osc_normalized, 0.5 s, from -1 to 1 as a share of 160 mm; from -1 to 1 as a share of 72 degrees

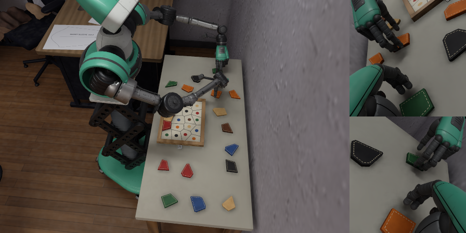R 505 128 34, -1 1 -100, 14 99 0, 66, tips 15 6 124, 24 87 126, 7 87 126, -10 41 66, -21 39 60. L 512 324 31, 0 -1 -100, -12 99 -1, 62, tips 15 -8 125, 24 -85 125, 6 -85 126, -10 -40 66, -21 -39 60. Base. Camera 372 -967 1196, -6 60 -79, 100 10 0

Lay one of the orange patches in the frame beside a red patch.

[0.016, -0.012, -0.096, -0.007, -0.007, -0.007, -0.18, 0.000, 0.031, 0.000, 0.000, -0.018, 0.000, 0.000, -0.032, 0.000, 0.000, 0.000, 0.000, 0.000, 0.000, 0.000, 0.000, 0.000, 0.000, 0.000, 0.000, 0.000, -0.30, 0.000, 0.000, 0.000, 0.000, 0.000, 0.000, 0.000, 0.000, 0.000, 0.000, 0.000, 0.000, 0.000, 0.000, 0.000, 0.000, 0.000, 0.000]
